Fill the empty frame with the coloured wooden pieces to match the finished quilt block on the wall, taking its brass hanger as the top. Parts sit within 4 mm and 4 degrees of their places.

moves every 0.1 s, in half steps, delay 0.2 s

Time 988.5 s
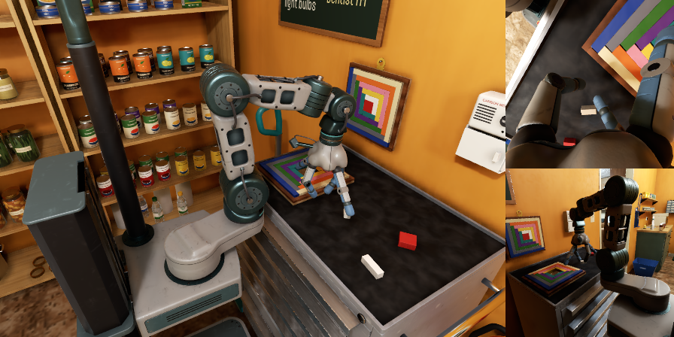C532 R549635427494600498591506541027t500477657i624500638m500523657r376500638e484553414

R545500376501506494500
R544500378501506494500
R545502379499506496500
R544510382499504496500
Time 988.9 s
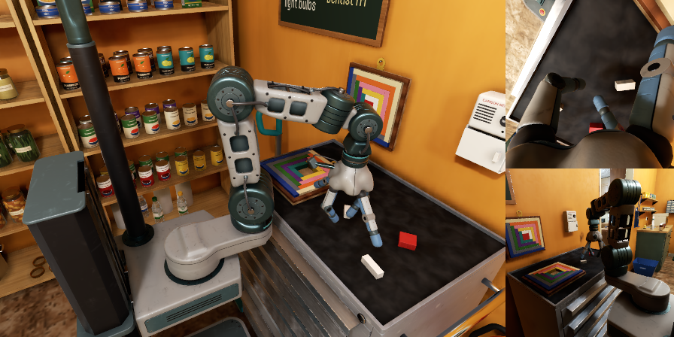C532 R558635401497600500593503538027t500477657i624500638m500523657r376500638e490553407

R541518391501504497500
R528524419
R517524450499502498500
R508516480
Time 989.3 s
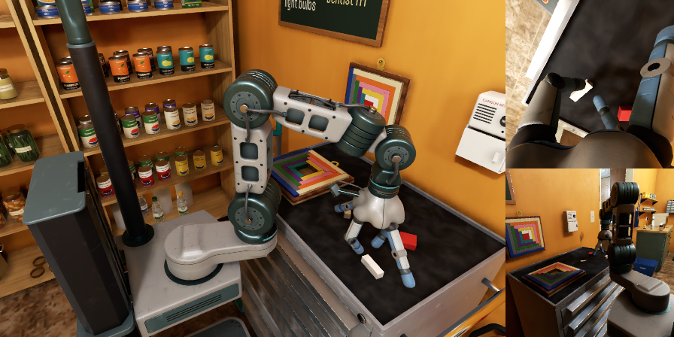C532 R566639379499600501594501535027t500477657i624500638m500523657r376500638e501553398

hold
hold
hold
hold
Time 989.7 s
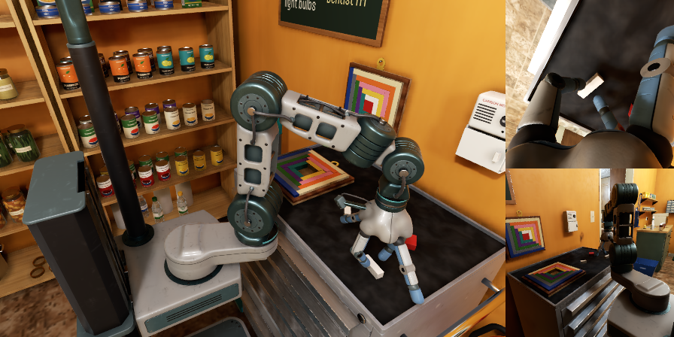C532 R567641376500600500594500535027t500477657i624500638m500523657r376500638e502553397

R500512500t500504500m500496500
R500522500
R500522500t500504500m500496500
R500516500t500504500m500496500
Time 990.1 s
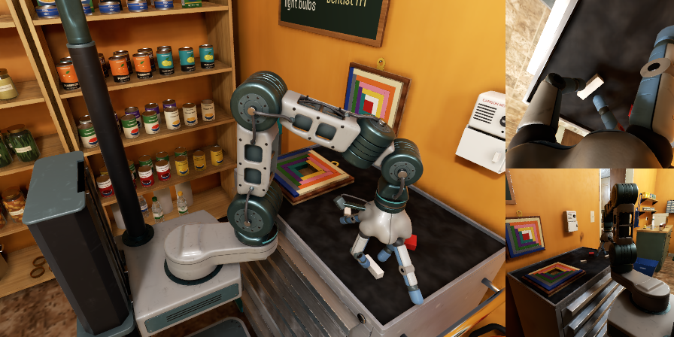C532 R567643376500600500594500535022t500480657i624500638m500521657r376500638e503553397

Rt500504500m500496500
Rt500499500m500500501
R500500500t500501499i499500501m500498499r501500501
Ri497500502r503500502
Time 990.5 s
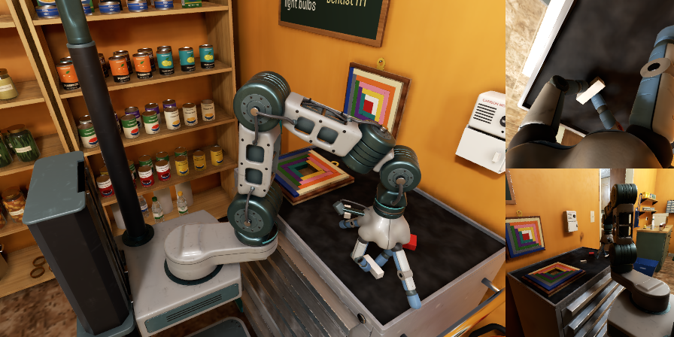C532 R567645376500600500594500535017t500482657i624500639m500518658r376500638e504553396

Rt500503499i497500503m500496498r504500503
Ri496500503m500497499r504500503
Ri494500505r505500504
Ri496500503
R500496500i496500503
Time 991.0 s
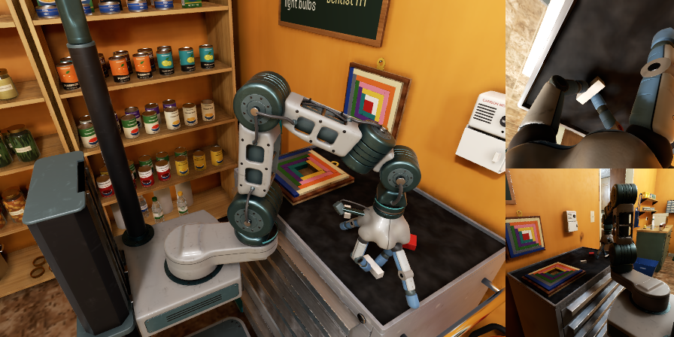C532 R567645376500600500594500535015t500483657i619500643m500517657r381500642e504553396

R500482500r502500502
R499466503500498500500
R497458517500492500500
R491460537500482500500
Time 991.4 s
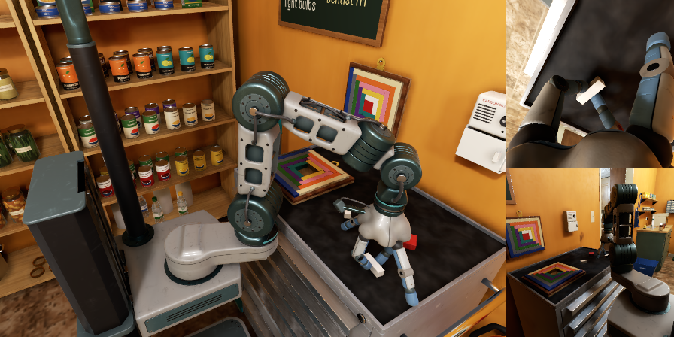C532 R567642376500600500594500535015t500483657i615500645m500517657r384500645e502553397

R484472573499462503500
R476486605498446504500
R470496621496440505500
R469498624496438505500
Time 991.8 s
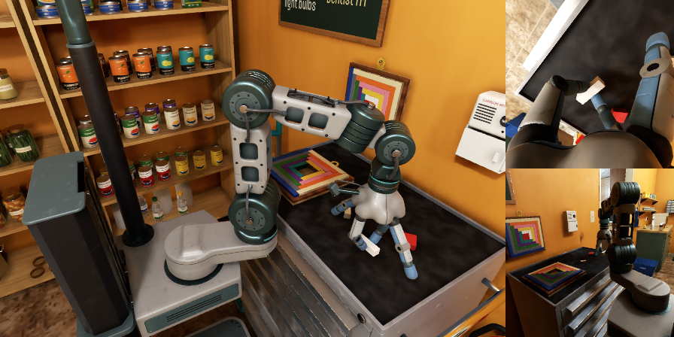C532 R564636390499600499582502558015t500483657i615500645m500517657r384500645e496553402

R469500624496436505500
R469500624495436503500
R469500624495438503500
R469500624495438503500
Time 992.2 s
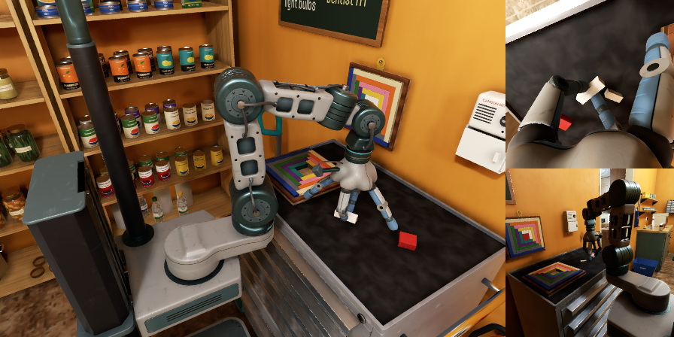C532 R558635417497600494546507588015t500483657i615500645m500517657r384500645e491553407

R469500624497436502500
R469500624496436501500
R469500624496438501500
R469500624496438501500
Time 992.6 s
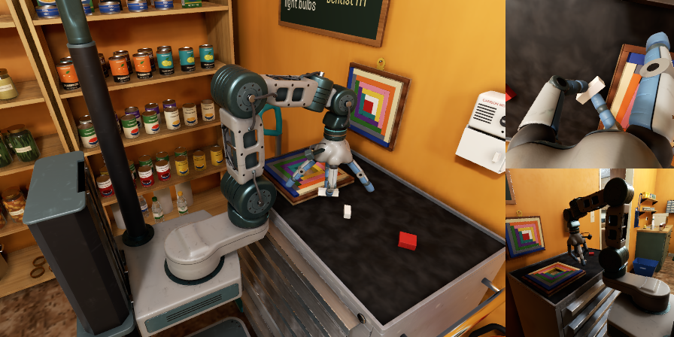C532 R551635443500599489501511599015t500483657i615500645m500517657r384500645e492553414

R468502619497442499500e506502563
R469506612499450498500
R475508586499466498500
R488508554499482498500
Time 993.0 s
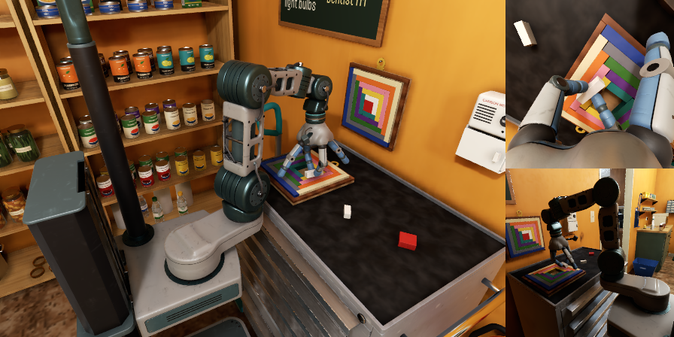C532 R545636469505599487460514591015t500483657i615500645m500517657r384500645e494553427

R497506524
hold
hold
hold
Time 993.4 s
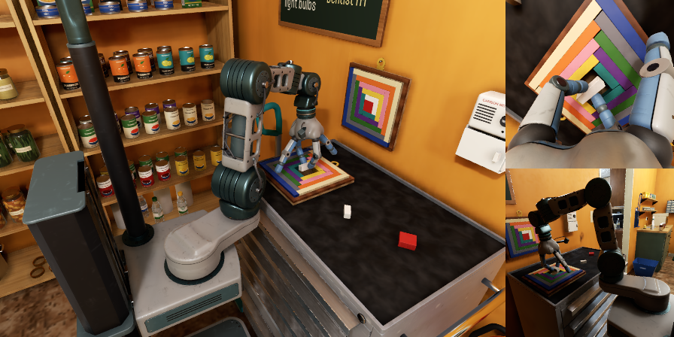C532 R543637476507599486453515587015t500483657i615500645m500517657r384500645e495554432

hold
R500506500501500502500
R500512500502500503500
R502516499
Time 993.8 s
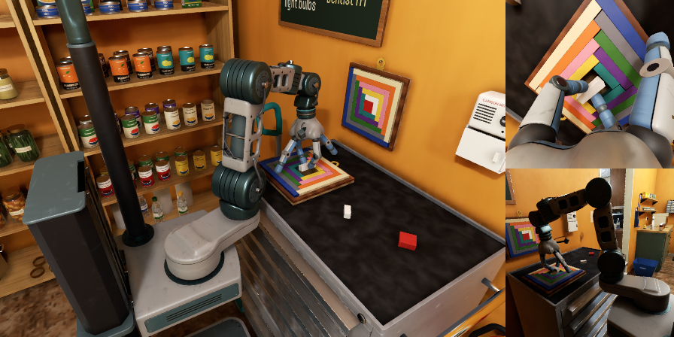C532 R543638476507599487453515587015t500483657i615500645m500517657r384500645e495554432

R502516499
R500516500
R500514500
R500508500
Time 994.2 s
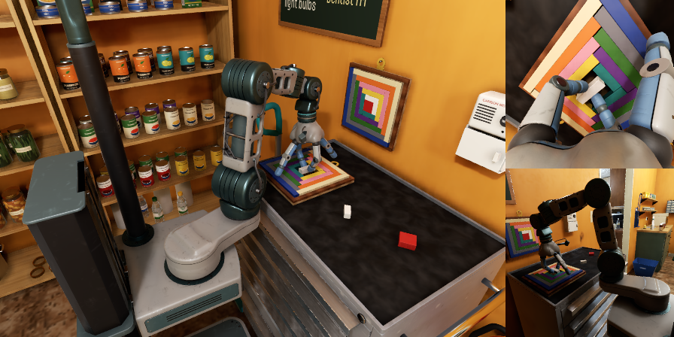C532 R543641476506599488453514587015t500483657i615500645m500517657r384500645e496554432

hold
hold
R500498500t500501500
R500496500m500499500
R500492500t500499500m500501500
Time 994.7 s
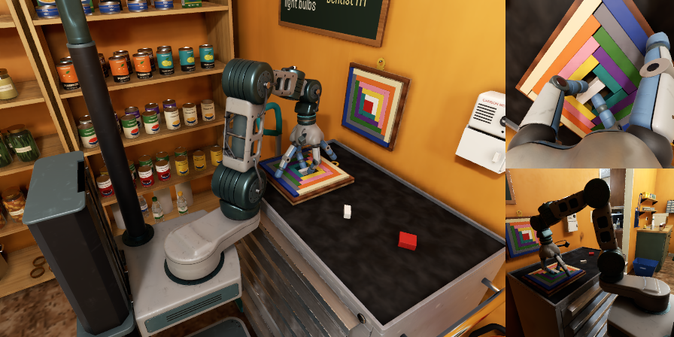C532 R543642476506599488453514587015t500483657i615500645m500517657r384500645e496554432

R499490498501500497500t500497500m500503500
R502492496
R504496492i501500500m500502500r499500500
R509500485t500499500i505500497m500502500r496500497
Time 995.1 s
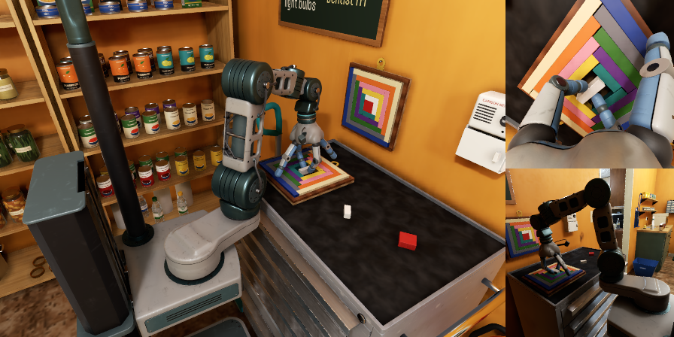C532 R543641476507599488453514587019t500481657i615500645m500519657r384500645e495554431

R512502478t500499500i506500495r494500495
R513500477t500499500i506500495r494500495
R512500478
hold
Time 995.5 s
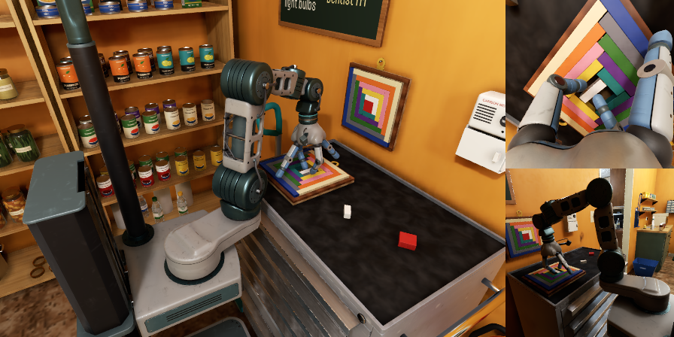C532 R545641473507599488453514587023t500480657i620500642m500521657r380500642e496554429

R502500496
hold
hold
R498500501t500498500m500501499
